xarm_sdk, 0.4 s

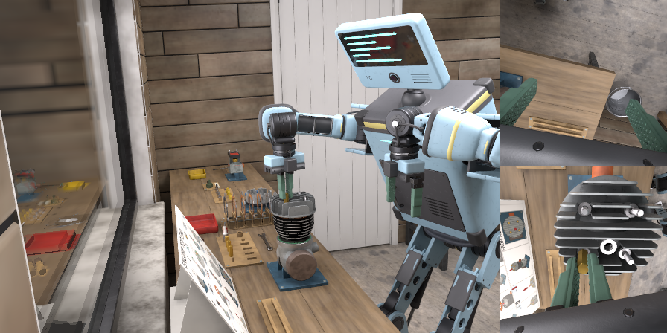R 517 -120 279, 0 0 -100, -100 10 0, 12. L 389 205 301, -1 -1 -100, 34 94 -1, 110. Base. Camera 1253 959 672, -49 -84 -23, -86 51 -6
right.set_servo_cartesian([516.9, -120.4, 278.8, -179.9, 0.3, -95.5])
right.set_gripper_position(95)
left.set_servo_cartesian([389.2, 204.8, 300.8, -179.3, -0.1, 160.3])
left.set_gripper_position(850)
base.move(0.0, 0.0, 0.0)

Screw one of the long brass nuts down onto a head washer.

right.set_servo_cartesian([517.0, -120.3, 278.8, -180.1, 0.1, -149.2])
right.set_gripper_position(2)
left.set_servo_cartesian([389.4, 204.7, 301.7, -179.3, 0.0, 160.3])
base.move(-0.3, -0.1, 0.0)
